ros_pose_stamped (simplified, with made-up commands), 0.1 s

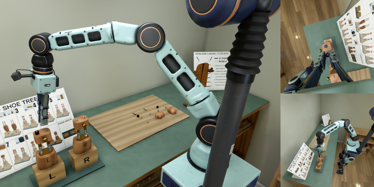R 465 437 320, -1 16 -99, 100 0 -1, 14. Base. Camera -309 594 811, 69 -55 -47, -61 -79 3
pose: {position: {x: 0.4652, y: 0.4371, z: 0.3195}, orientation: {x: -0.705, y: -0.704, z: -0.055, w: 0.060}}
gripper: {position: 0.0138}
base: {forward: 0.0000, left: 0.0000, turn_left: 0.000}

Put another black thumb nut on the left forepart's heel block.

pose: {position: {x: 0.4652, y: 0.4371, z: 0.3135}, orientation: {x: -0.705, y: -0.704, z: -0.055, w: 0.060}}
gripper: {position: 0.0000}
